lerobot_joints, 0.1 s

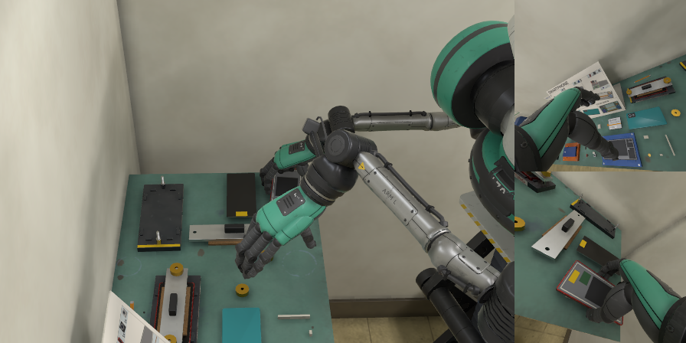R joints -36 19 31 124 23 -55 15, 297 -454 19, 3 -1 -100, 90 -43 4, 67, tips 15 6 125, 24 88 125, 6 89 125, -10 42 56, -22 42 51. L joints 103 21 -90 101 64 -86 82, 490 -36 314, 0 0 -100, -100 0 0, 96, tips 15 12 123, 21 -106 124, 4 -106 125, -13 -107 122, -28 -104 102. Torso joints 319. Base. Camera 788 680 1183, -26 -70 -67, -94 34 1
{"right_j1.pos": -36.4, "right_j2.pos": 19.1, "right_j3.pos": 30.8, "right_j4.pos": 123.7, "right_j5.pos": 23.5, "right_j6.pos": -55.1, "right_j7.pos": 15.4, "right_grip.pos": 70, "right_thumb_x.pos": 15.0, "right_thumb_y.pos": 6.3, "right_thumb_z.pos": 124.6, "right_index_x.pos": 24.0, "right_index_y.pos": 88.4, "right_index_z.pos": 125.3, "right_middle_x.pos": 6.1, "right_middle_y.pos": 88.8, "right_middle_z.pos": 124.9, "right_ring_x.pos": -10.4, "right_ring_y.pos": 42.2, "right_ring_z.pos": 56.4, "right_little_x.pos": -21.8, "right_little_y.pos": 41.6, "right_little_z.pos": 51.4, "left_j1.pos": 103.4, "left_j2.pos": 20.8, "left_j3.pos": -89.6, "left_j4.pos": 101.4, "left_j5.pos": 63.6, "left_j6.pos": -86.2, "left_j7.pos": 81.5, "left_grip.pos": 100, "left_thumb_x.pos": 15.0, "left_thumb_y.pos": 12.0, "left_thumb_z.pos": 123.1, "left_index_x.pos": 21.1, "left_index_y.pos": -105.6, "left_index_z.pos": 124.2, "left_middle_x.pos": 4.0, "left_middle_y.pos": -106.2, "left_middle_z.pos": 125.3, "left_ring_x.pos": -12.6, "left_ring_y.pos": -106.9, "left_ring_z.pos": 121.5, "left_little_x.pos": -28.1, "left_little_y.pos": -104.4, "left_little_z.pos": 102.2, "t1.pos": 319.3, "forward.pos": 0.0, "left.pos": 0.0, "turn_left.pos": 0.0}

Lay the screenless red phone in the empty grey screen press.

{"right_j1.pos": -36.4, "right_j2.pos": 20.1, "right_j3.pos": 32.0, "right_j4.pos": 125.8, "right_j5.pos": 24.6, "right_j6.pos": -57.8, "right_j7.pos": 15.8, "right_grip.pos": 55, "right_thumb_x.pos": 15.9, "right_thumb_y.pos": 20.4, "right_thumb_z.pos": 123.5, "right_index_x.pos": 23.5, "right_index_y.pos": 80.4, "right_index_z.pos": 125.4, "right_middle_x.pos": 6.0, "right_middle_y.pos": 81.9, "right_middle_z.pos": 124.3, "right_ring_x.pos": -10.7, "right_ring_y.pos": 42.4, "right_ring_z.pos": 56.0, "right_little_x.pos": -21.2, "right_little_y.pos": 40.8, "right_little_z.pos": 52.0, "left_j1.pos": 103.4, "left_j2.pos": 20.9, "left_j3.pos": -89.6, "left_j4.pos": 101.5, "left_j5.pos": 63.6, "left_j6.pos": -86.2, "left_j7.pos": 81.5, "left_grip.pos": 100, "left_thumb_x.pos": 15.0, "left_thumb_y.pos": 12.0, "left_thumb_z.pos": 123.1, "left_index_x.pos": 21.1, "left_index_y.pos": -105.6, "left_index_z.pos": 124.2, "left_middle_x.pos": 4.0, "left_middle_y.pos": -106.2, "left_middle_z.pos": 125.3, "left_ring_x.pos": -12.6, "left_ring_y.pos": -106.9, "left_ring_z.pos": 121.5, "left_little_x.pos": -28.1, "left_little_y.pos": -104.4, "left_little_z.pos": 102.2, "t1.pos": 319.3, "forward.pos": 0.0, "left.pos": 0.2, "turn_left.pos": 0.0}
